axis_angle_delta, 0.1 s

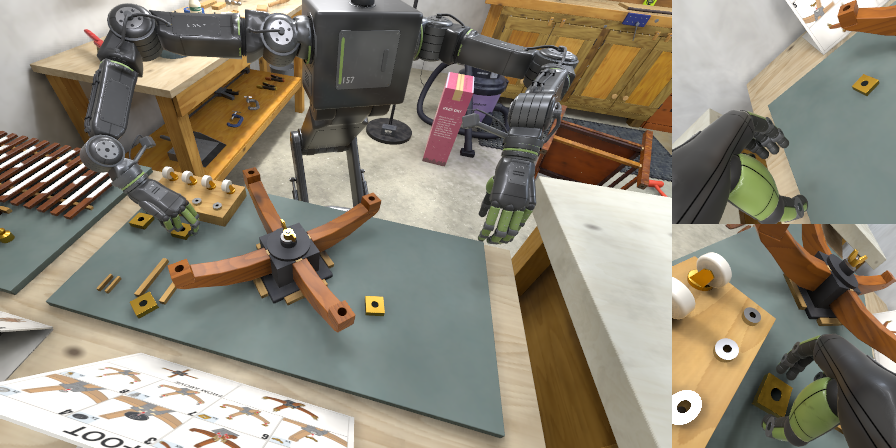R 309 -528 794, 0 0 -100, 50 86 0, 50, tips 15 14 124, 24 79 126, 6 79 125, -10 40 66, -21 39 59. L 584 104 943, 1 1 -100, -86 51 0, 59, tips 15 -10 124, 21 -83 125, 4 -84 125, -12 -84 122, -27 -83 111. Base. Camera 922 -345 1385, -65 24 -72, 28 96 7

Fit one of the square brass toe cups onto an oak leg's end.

right position: 0.0 0.0 -1.0; rotation: -0.44 -0.85 -0.27 0.1; gripper: 4.2; thumb: 0.0 0.4 0.0; index: 0.0 -0.5 0.0; middle: 0.0 -0.5 0.0; ring: 0.0 0.0 0.0; little: 0.1 0.0 0.0
left position: 0.0 0.0 0.0; rotation: -1.00 0.09 0.02 0.1; gripper: 5.9; thumb: 0.0 0.0 0.0; index: 0.0 0.0 0.0; middle: 0.0 0.0 0.0; ring: 0.0 0.0 0.0; little: -0.1 -0.4 -0.2
base: 0.0 0.0 0.0
